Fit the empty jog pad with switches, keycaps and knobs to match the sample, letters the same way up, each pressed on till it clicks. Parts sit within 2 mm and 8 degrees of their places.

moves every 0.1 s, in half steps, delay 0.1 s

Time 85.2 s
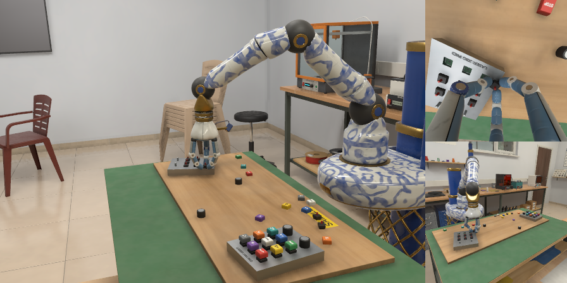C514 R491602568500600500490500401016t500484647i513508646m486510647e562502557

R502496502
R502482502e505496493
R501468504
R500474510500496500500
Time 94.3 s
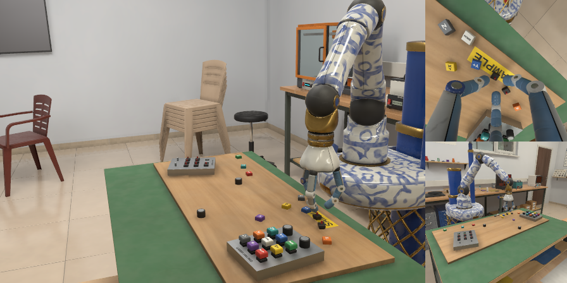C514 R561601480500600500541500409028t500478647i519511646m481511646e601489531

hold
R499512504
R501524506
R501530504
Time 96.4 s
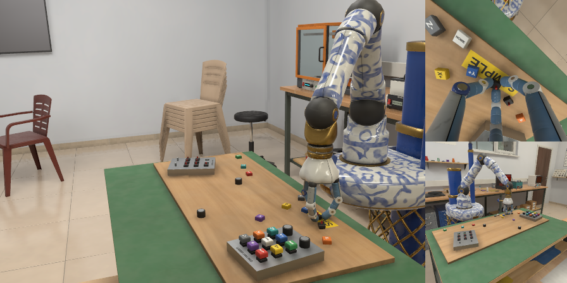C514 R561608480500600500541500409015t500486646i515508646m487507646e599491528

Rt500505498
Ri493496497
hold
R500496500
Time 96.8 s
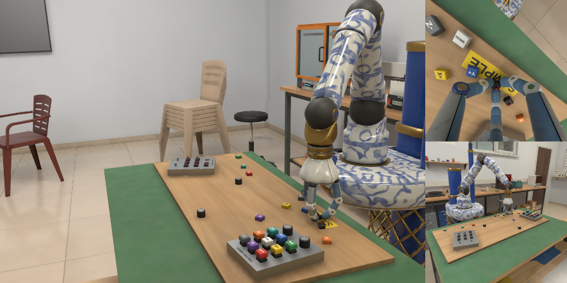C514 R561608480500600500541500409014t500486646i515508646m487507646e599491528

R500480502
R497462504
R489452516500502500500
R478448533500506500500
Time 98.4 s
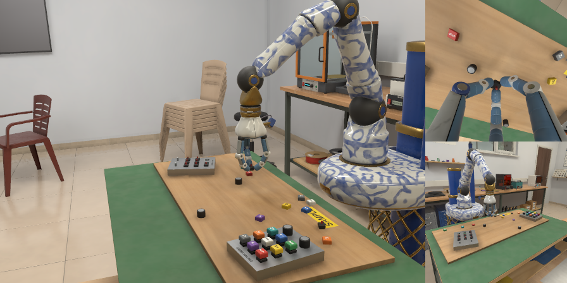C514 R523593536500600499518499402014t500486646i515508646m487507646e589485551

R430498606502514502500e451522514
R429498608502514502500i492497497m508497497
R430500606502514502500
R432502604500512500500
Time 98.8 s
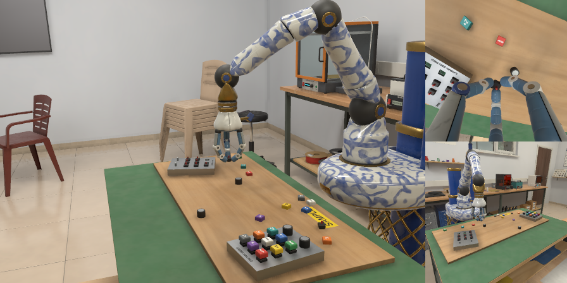C514 R508593559500600500507500400014t500486646i515508646m487507646e578490554

R442508594500510500500
R451518575502510502500
R465520553502508502500
R476520535
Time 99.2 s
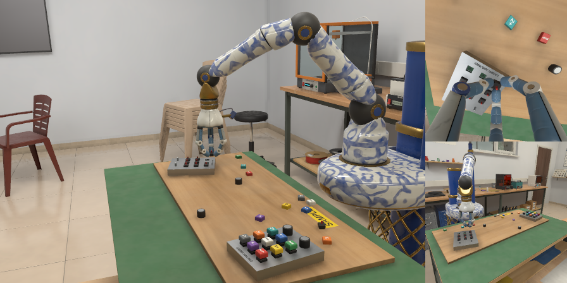C514 R494595578501600500499500400015t500487646i515509646m487508647e566498561

R489512518500502502500
R497506506i491496496m508496496
hold
hold
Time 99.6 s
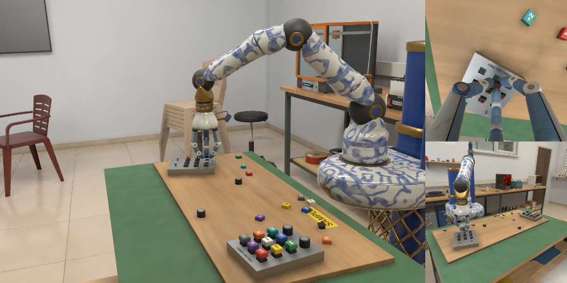C514 R491598583500600499497499400015t500487646i515509646m487508647e562501564

hold
R500500500
hold
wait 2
R500510502500506502500
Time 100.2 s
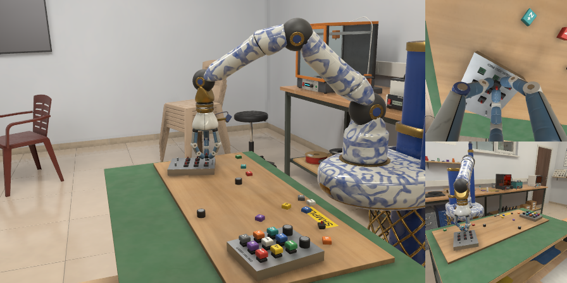C514 R491598583500600500497500400014t500487646i515509646m487508647e562501563

R497520504498512502500
R497520504
R500514500e493508493
R500508498
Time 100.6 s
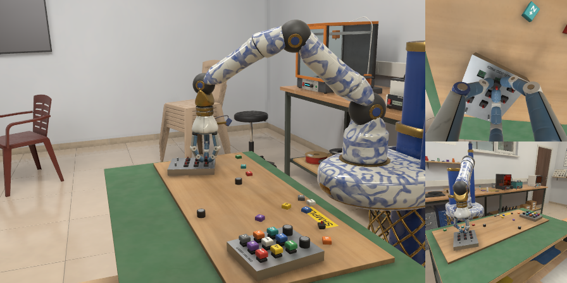C514 R491601583499600499491498400014t500487646i515509646m487508647e561502564

R500504500
R500502502
hold
hold
hold
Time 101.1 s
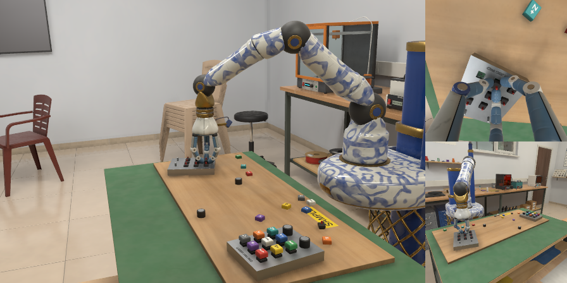C514 R491602583499600499491498400014t500487646i515509646m487508646e560503563

R502500498t500506497i488494494m512495494
R502498498t500514492i479489486m521490486
Rt500522486i470483476m530484476
R500502500t500517490i476487483m524488483
Rt500505498i492496496m508496496
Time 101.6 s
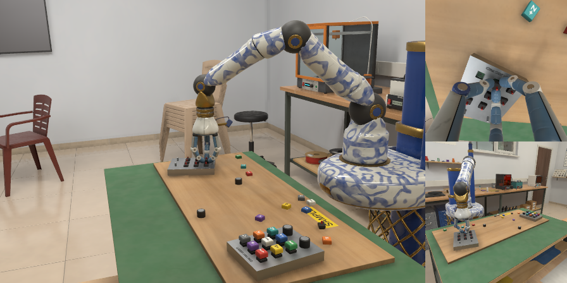C514 R491602583499600499491499400009t500491643i514505644m488505645e561502563

Rt500491505i502505503m499504502
Rt500490505i503506503m498504502
Rt500491503i503505502m498504501
Rt500494500i502505500m498504500
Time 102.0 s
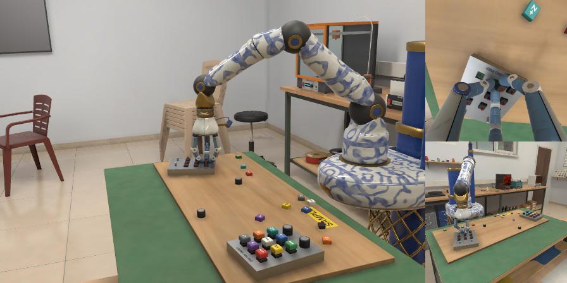C514 R491602583499600499491499400014t500487646i516506646m486506646e560503563

Rt500496500i502504500m497503500
Ri502504500m498503500
R500498500i502503500m498502500
R500482500
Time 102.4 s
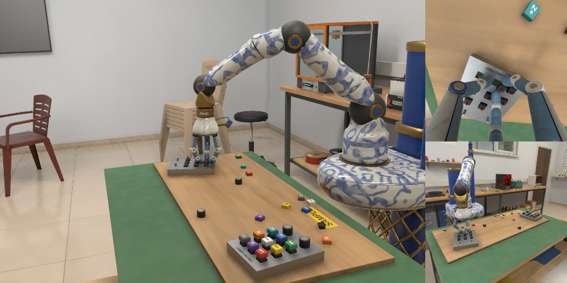C514 R491602583499600499491498400022t500483646i518510646m484509646e560503563

R500466500502502498500t500499500i500501500m499501500
R500474500t500498501i499499501
R500490500m499500501
hold
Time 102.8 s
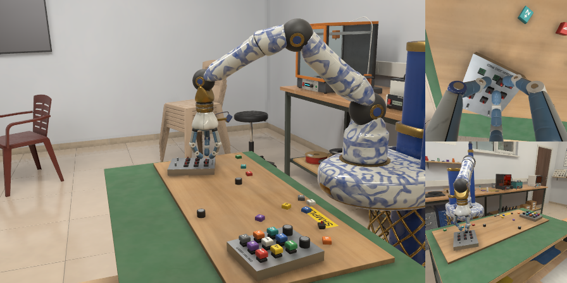C514 R491598583500600500490500400024t500481646i519511646m483511646e562501562

Rt500499500i499499500
hold
R498498489500502500500
R499498482500504500500
R498500486
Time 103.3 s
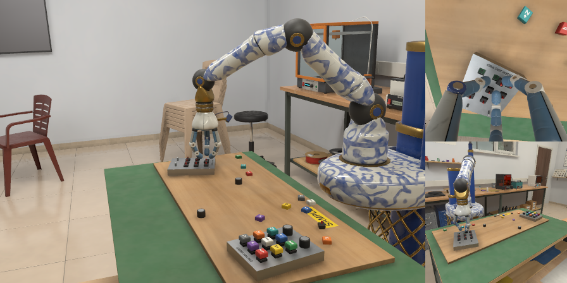C514 R491598582500600500490500401025t500480646i518510647m482510647e562501562

R499504496
R500510500
R502516500
R500516502
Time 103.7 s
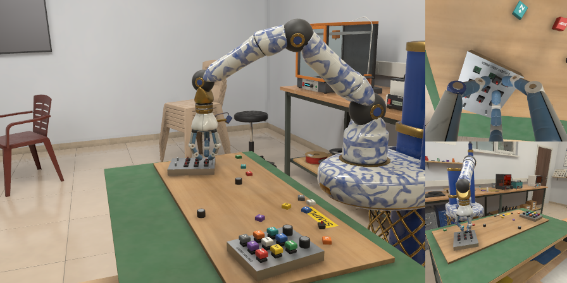C514 R491599580500600500489500401025t500480646i518510647m482510647e562501561

R500514502
R500510500
R500508500
hold
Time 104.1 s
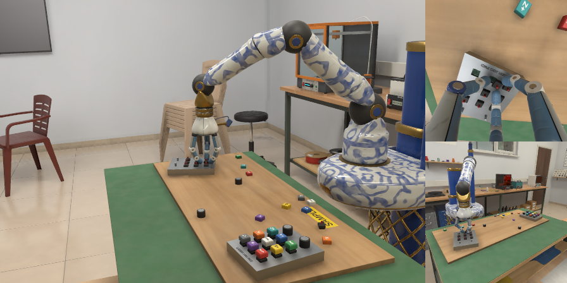C514 R491602581500600500489500401025t500480646i518510647m482510647e561502561

hold
hold
Rt500505500i496497500m505497500
hold
Ri496497500m505497499
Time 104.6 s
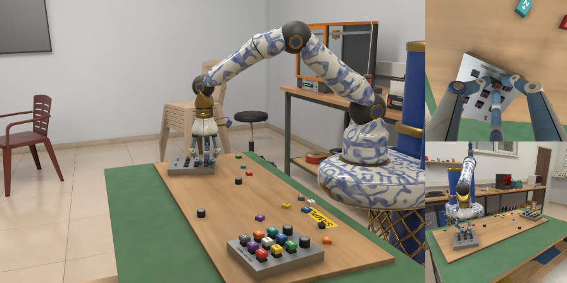C514 R491602581500600500489500401021t500482647i516509647m484510647e560503561

Rt500505500i498499500
Rt500505500i500501499m501500499
Rt500505500
Rt500502499i494497498m506497498
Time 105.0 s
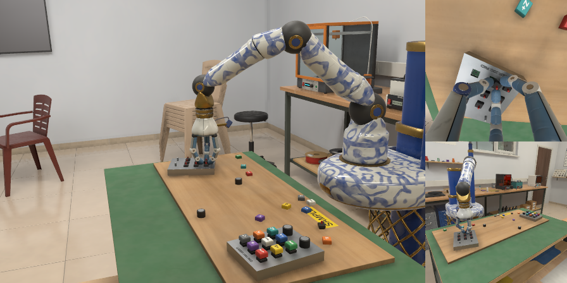C514 R491602581500600500489500401016t500487647i516509647m485508647e561503561

Rt500503497i489493495m510494495
Rt500503497i488493495m510494495
Rt500504497i490495495
Ri490497496m509497496
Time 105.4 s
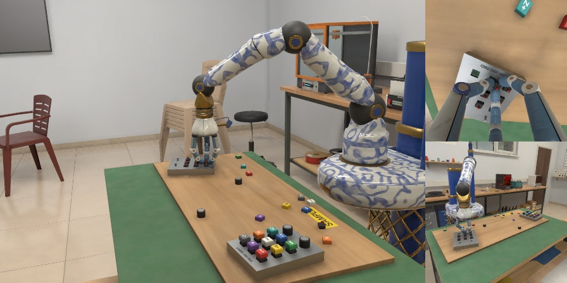C514 R491602581500600500489500401013t500487646i514507646m487506646e560503561

Rm509498496
hold
R500490500
R500474500
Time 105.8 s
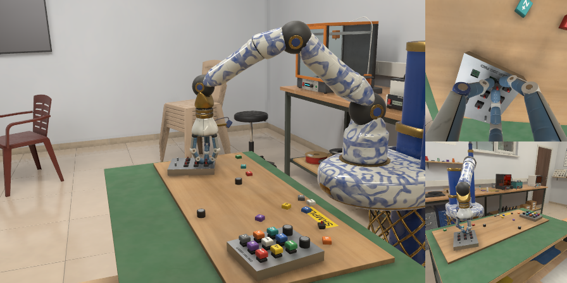C514 R491602581500600500489500401013t500488645i514507647m487507646e560503561

R502472502500498500500
R501484506500492500500
R500494510500490500500
R502498511500490500500
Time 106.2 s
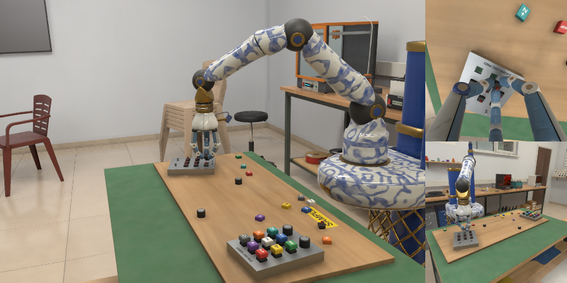C514 R491598582500600500492500400013t500488645i514507647m487507646e562501562

R503500507500492500500
Rm510498496
R500502502
hold
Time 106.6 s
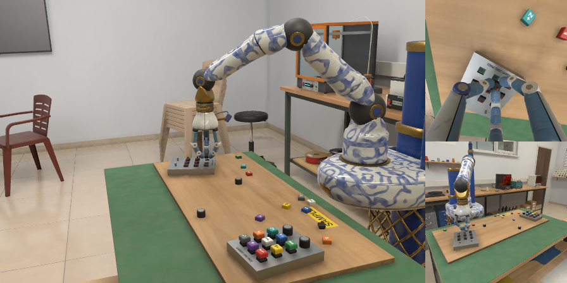C514 R491598583500600500497500400013t500488645i514507647m487507646e562501563

hold
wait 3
R499510504494500499500
R499518506490502498500
R499520504
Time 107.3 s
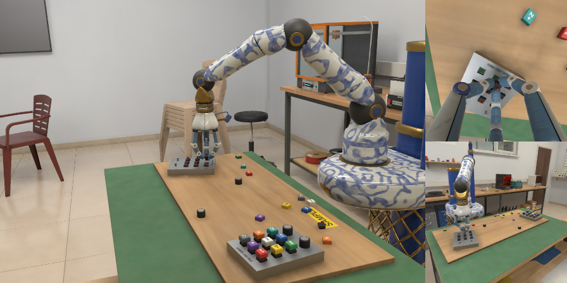C514 R491599583500600498497498400013t500488645i514507647m487507646e561501564

R502516500
R502510500t500503499i489497495m510498496
R500504500
hold
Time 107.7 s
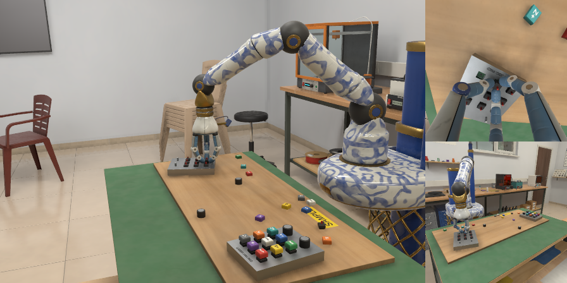C514 R491602584501600495496495400013t500488645i514507647m487507646e560503565

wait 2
Rt500502499i492498496m508499497
Rt500501500i497499499m503500499
Rt500499500i501500500m499500500
Rt500498500i501501500m499501500
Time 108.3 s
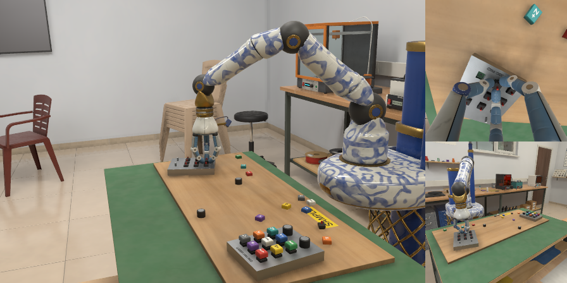C514 R491602583501600495496495400013t500488646i515507647m487507647e560503565

R500502500t500498500i501501500m498501500
Rt500497500i502501500m498502500
Rt500496500i503502500m497502500
Rt500496500i504503500m497502500
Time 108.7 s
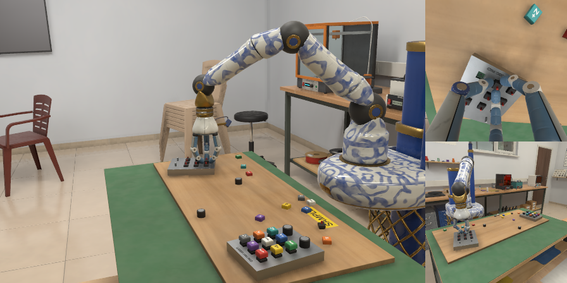C514 R491602583501600495496495400017t500486646i516508647m485508646e560503565

Rt500496500m497502500
Ri503502500m497502500
R500498500
R500482498504500501500
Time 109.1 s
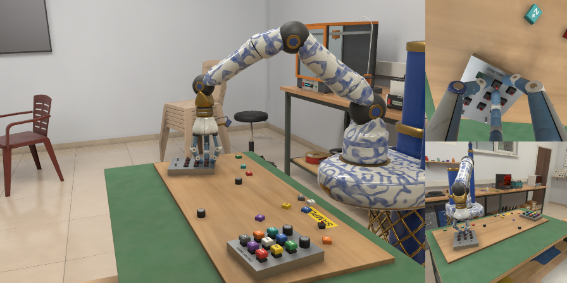C514 R491602583501600495496495400024t500482645i519510646m482510646e560503565

R501466496510500502500t500498501i498500500m501500500
R501472496t500505498i490495496m510495496
Rt500499501i498500500m501499500
Rt500503499i496498498m504498498
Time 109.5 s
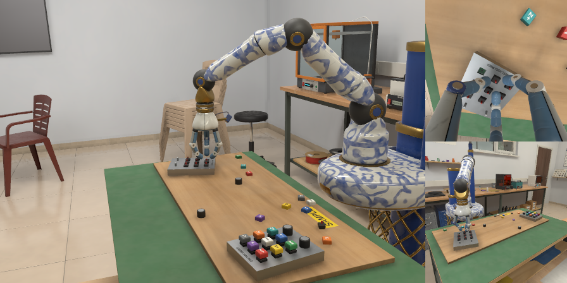C514 R491598583500600500496500400024t500481646i518510646m483510646e562501563

Rt500507498i491495496m509495496
Rt500502501i499499501m501499501
Rt500501502m500500503
Rt500500503i502501504m498501504
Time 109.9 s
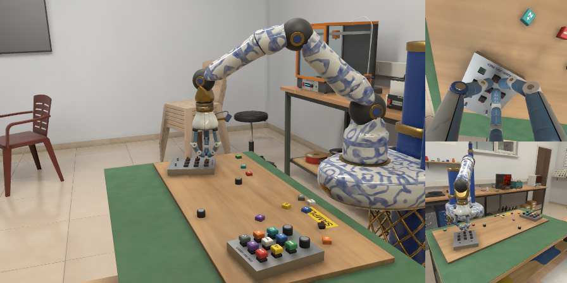C514 R491598583500600500496500400008t500487644i510506643m490506643e562501563

Rt500503501i499500502m501499502
Rt500505500i497499501m504498500
Rt500506500i495498500m505497500
Rt500505500i495497500m505497500
